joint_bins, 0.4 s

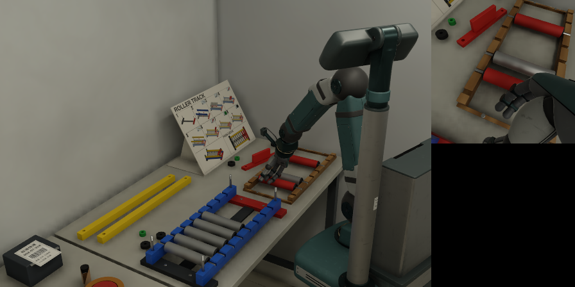R joints 13 10 128 20 75, 514 -70 79, 30 53 -80, 23 -85 -48, 40, tips 15 20 124, 24 74 125, 6 74 125. Torso joints 499. Base. Camera -640 1078 955, 71 -57 -41, -63 -77 -2

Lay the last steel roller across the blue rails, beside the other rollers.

159 150 98 128 89 106 128 128 128 128 128 128 128 128 128 128 128 128 128
